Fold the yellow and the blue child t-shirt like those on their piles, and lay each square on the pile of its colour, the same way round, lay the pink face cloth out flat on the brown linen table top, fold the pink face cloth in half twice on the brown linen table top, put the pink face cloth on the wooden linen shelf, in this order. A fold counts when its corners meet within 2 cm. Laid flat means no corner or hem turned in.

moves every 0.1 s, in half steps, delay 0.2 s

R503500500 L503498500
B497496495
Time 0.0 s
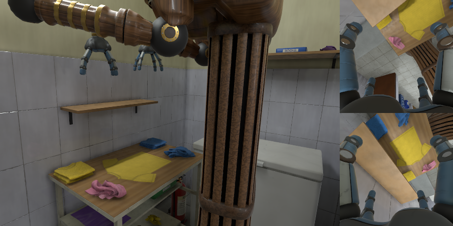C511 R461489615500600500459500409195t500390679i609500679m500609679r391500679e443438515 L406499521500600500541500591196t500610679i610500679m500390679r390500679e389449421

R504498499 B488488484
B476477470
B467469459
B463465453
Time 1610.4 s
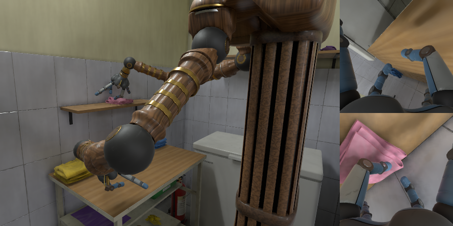C511 R399538615450579535436438546040t500470679i646500657m500530679r354500658e534510605 L449625475541571558459571443040t500529679i645500659m500470679r354500658e480543355

R504504499
R506504501
hold
R503502500
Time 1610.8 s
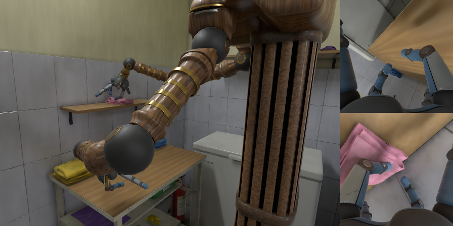C511 R399539614450579536436439546040t500470679i646500657m500530679r354500658e534511605 L449625475541571558459571443040t500529679i645500659m500470679r354500658e480543355

R503502500
hold
R504500502
R504502502
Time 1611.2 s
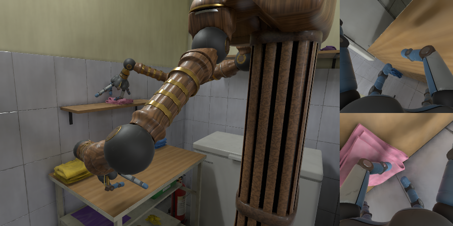C511 R399540614450579536436439546040t500470679i646500657m500530679r354500658e534511605 L449625475541571558459571443040t500529679i645500659m500470679r354500658e480543355

hold
R504500499
R504500499
R503502500t500499500
hold
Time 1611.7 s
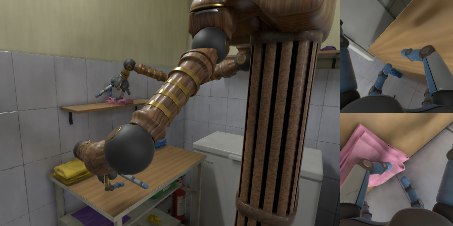C511 R399540614450579536436439546039t500471679i646500657m500530679r354500658e534512605 L449625475541571558459571443040t500529679i645500659m500470679r354500658e480543355

hold
Rt500498501
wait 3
R506498501500500503500
Rt500498501
R507498499
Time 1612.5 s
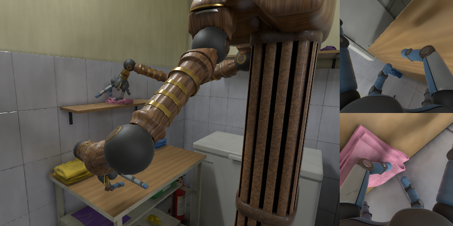C511 R399540614450579536436439546040t500471679i646500657m500530679r354500658e534512605 L449625475541571558459571443040t500529679i645500659m500470679r354500658e480543355

R509498498
R512498498
R512498498
R514498499
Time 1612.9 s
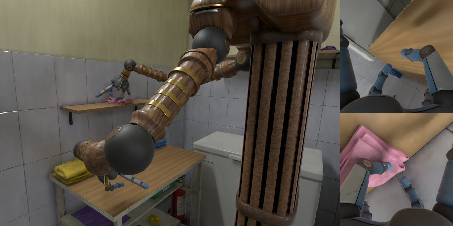C511 R400540614449578536436438546040t500471679i646500657m500530679r354500658e535513605 L449625475541571558459571443040t500529679i645500659m500470679r354500658e480543355

R516500500t500498501
R516500500
R516498500
R516498500
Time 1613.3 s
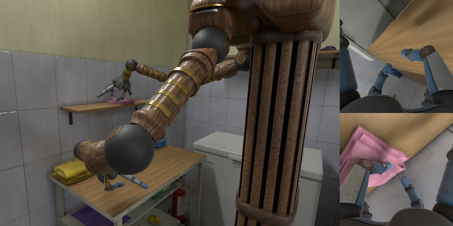C511 R402540614449578536436438546040t500470679i646500657m500530679r354500658e537514606 L449625475541571558459571443040t500529679i645500659m500470679r354500658e480543355

R514500499
R514500499
R514498499
R513498500499502498500
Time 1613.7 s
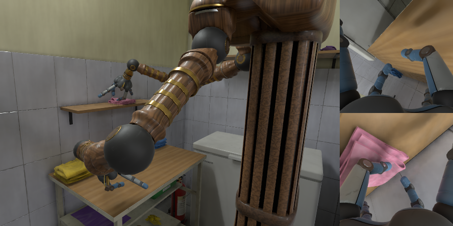C511 R404540614449578536436438546040t500470679i646500657m500530679r354500658e539515607 L449625475541571558459571443040t500529679i645500659m500470679r354500658e480543355

R511500501498502497500
R510500503495500494500
R507498502493500491500e483476498
R505498503490500487500
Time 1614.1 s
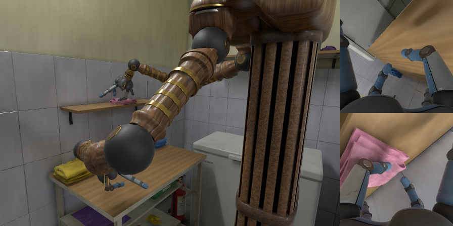C511 R406541614451580535435440547040t500470679i646500657m500530679r354500658e539515607 L449625475541571558459571443040t500529679i645500659m500470679r354500658e480543355

R502500503489500486500
R501498502490500485500
R501500502490500485500
R500500503489500486500
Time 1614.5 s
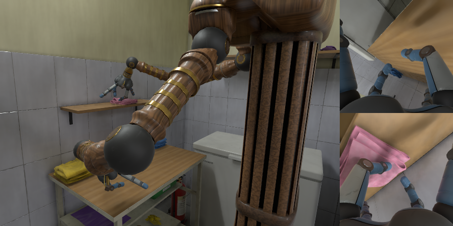C511 R407541614459587529430450551040t500470679i646500657m500530679r354500658e534509606 L449625475541571558459571443040t500529679i645500659m500470679r354500658e480543355

R500498503489500486500
R500500503490500487500t500498500
R501498504491500489500
R503498500494500492500
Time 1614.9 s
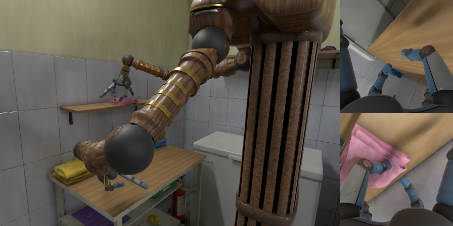C511 R406541614469593522425462554040t500470679i646500657m500530679r354500658e528504602 L449625475541571558459571443040t500529679i645500659m500470679r354500658e480543355

hold
R504498499499500498500
R504498502
hold
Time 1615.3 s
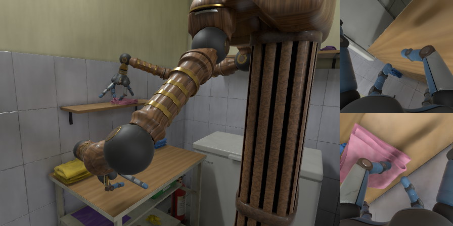C511 R406542614474595518423468556041t500469679i646500657m500530679r354500658e526501601 L449625475541571558459571443040t500529679i645500659m500470679r354500658e480543355

Rt500500501
hold
hold
R504500499500500497500
R506500498498498494500
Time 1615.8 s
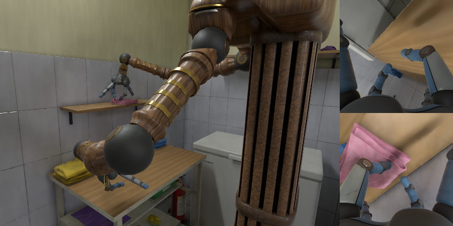C511 R406542614474595518423469556041t500469680i646500657m500530679r354500658e526501601 L449625475541571558459571443040t500529679i645500659m500470679r354500658e480543355

R509500498497498492500t500500499
R510500500494500492500
R508500501494500492500
R508500501494500492500
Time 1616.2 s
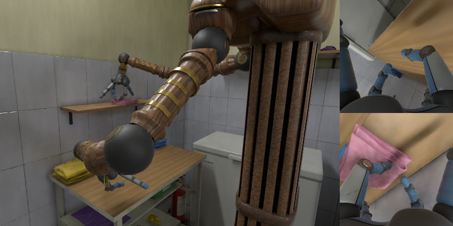C511 R407542614479597515421475556040t500470678i646500657m500530679r354500658e524499599 L449625475541571558459571443040t500529679i645500659m500470679r354500658e480543355

R509500498493500491500t500500501
R510502500494500489500
R507502499494500489500
R506502501494500492500
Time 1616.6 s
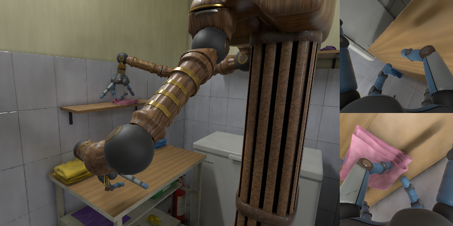C511 R408543614487599510419483557039t500471679i646500657m500530679r354500658e520495596 L449625475541571558459571443040t500529679i645500659m500470679r354500658e480543355

R506500501494500492500
R506500501494500492500t500498501
R503500500495502494500
R503500500496500495500
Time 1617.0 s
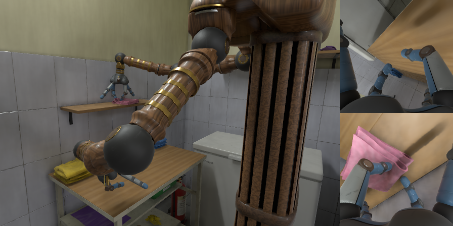C511 R408543614493600505419492557039t500471679i646500657m500530679r354500658e515491591 L449625475541571558459571443040t500529679i645500659m500470679r354500658e480543355

hold
Rt500499500
hold
hold
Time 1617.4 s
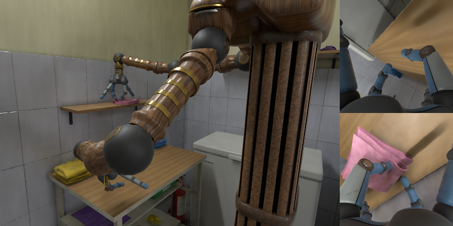C511 R408544614496600503418495558040t500470679i646500657m500530679r354500658e513488588 L449625475541571558459571443040t500529679i645500659m500470679r354500658e480543355

R506498498499502496500t500503500m500496500
R505498496498502494500t500505500m500494500
R505496493496500495500t500505500
R508496497495500494500t500506500m500494500
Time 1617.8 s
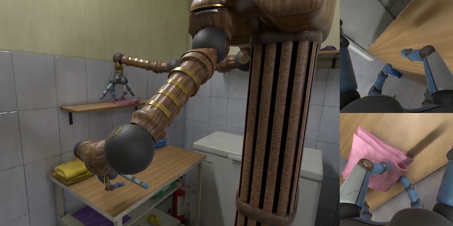C511 R408543614498600502419497558035t500473679i646500657m500527679r354500658e510485585 L449625475541571558459571443040t500529679i645500659m500470679r354500658e480543355

R509494498t500506500m500494500
R511494494t500506500m500494500
R512498498t500506499m500493499
Rt500506499m500493499
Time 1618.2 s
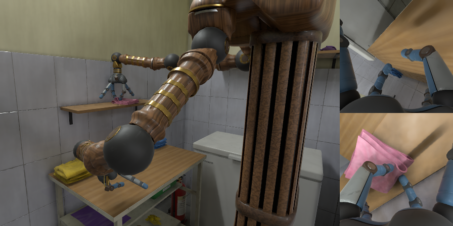C511 R408543613501600500419501558021t500480679i646500657m500521680r354500658e507480578 L449625475541571558459571443040t500529679i645500659m500470679r354500658e480543355

R510494497t500506500m500494500
Rm500494500
R510496497t500505500m500494500
Rt500506499m500493499
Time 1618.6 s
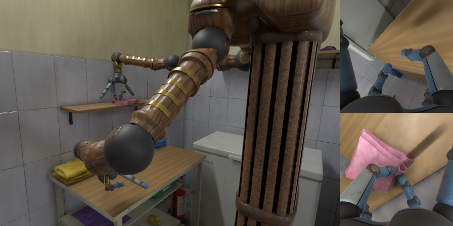C511 R408542613501600500419501558008t500486679i646500657m500514680r354500658e507480579 L449625475541571558459571443040t500529679i645500659m500470679r354500658e480543355

R512496498t500506499m500492499
Rt500507499m500491500
Rt500505497m500492496
Rt500510495i497500503m500486492r503500502
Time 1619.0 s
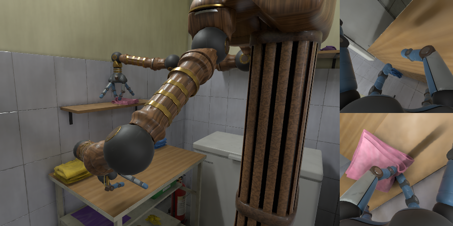C511 R408542613501600500419501558004t500488681i646500657m500511682r354500658e507480580 L449625475541571558459571443040t500529679i645500659m500470679r354500658e480543355

Rt500514492i493500506m500480489r507500506
Ri493500506r508500507
Ri492500506r508500506
Ri492500506r508500506
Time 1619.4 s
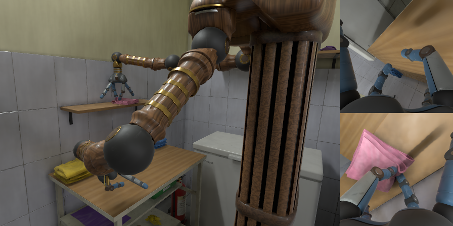C511 R408542613501600500419501558002t500488681i641500662m500510682r359500662e507480580 L449625475541571558459571443040t500529679i645500659m500470679r354500658e480543355

Ri492500506r508500506
Ri492500505r508500505
Ri492500505r508500505
Ri492500505r505500503
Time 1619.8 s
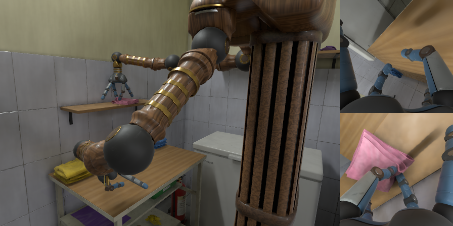C511 R408542613501600500419501558002t500488681i632500669m500510682r369500669e507480580 L449625475541571558459571443040t500529679i645500659m500470679r354500658e480543355

Ri492500505r506500503
Ri493500504
R510496497i496500502r505500502
R510496497501500502500r505500502
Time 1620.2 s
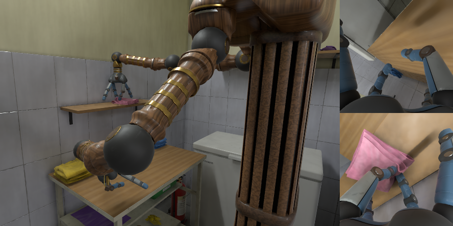C511 R408542613501600500419501558002t500488681i622500675m500510682r377500674e507480580 L449625475541571558459571443040t500529679i645500659m500470679r354500658e480543355

R509496495i498500500r505500502
R509496495500500503500i498500501r505500502
R509494495501500504500i497500501
R508494497i496500501
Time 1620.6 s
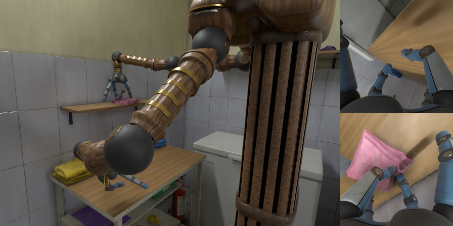C511 R408541613500600501419499558002t500488681i619500676m500510682r383500676e509483583 L449625475541571558459571443040t500529679i645500659m500470679r354500658e480543355

R506494495501500504500i497500501
R504494492
R505498493501500502500
R503498490501500502500
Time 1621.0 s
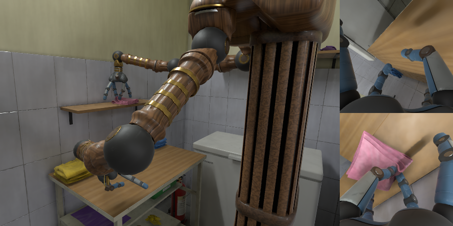C511 R408540612497600502419496558002t500488681i616500677m500510682r384500677e512486587 L449625475541571558459571443040t500529679i645500659m500470679r354500658e480543355

R503500490
R503498490500500503500
R503496490
R503496490501500502500
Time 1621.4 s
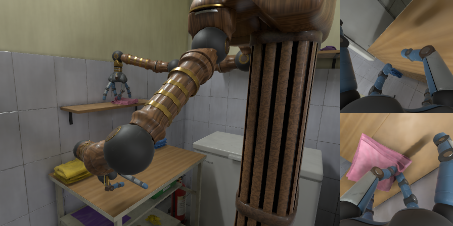C511 R408540610496600503419495558002t500488681i616500677m500510683r384500677e512487587 L449625475541571558459571443040t500529679i645500659m500470679r354500658e480543355

R501496489
R501498489501500502500
R501498489
R501500492
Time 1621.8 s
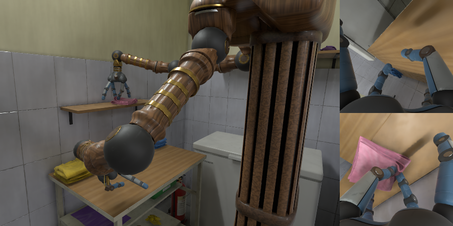C511 R407540608495600504419494558002t500488681i616500677m500510683r384500677e512488587 L449625475541571558459571443040t500529679i645500659m500470679r354500658e480543355

R503500495500500503500
hold
hold
hold
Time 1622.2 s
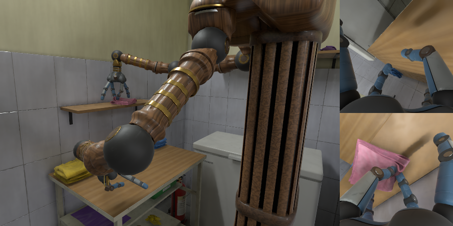C511 R406540606494600504419493558002t500488681i616500677m500510683r384500677e513489588 L449625475541571558459571443040t500529679i645500659m500470679r354500658e480543355

hold
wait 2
R506498498
hold
R504498499
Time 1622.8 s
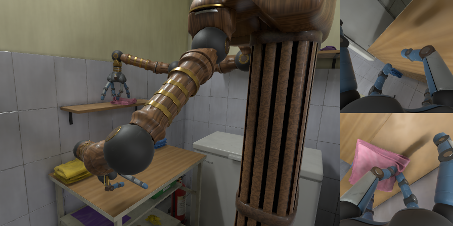C511 R406540606494600504419493558002t500488681i616500677m500510683r384500677e513490588 L449625475541571558459571443040t500529679i645500659m500470679r354500658e480543355

hold
hold
R503498498
R502498496
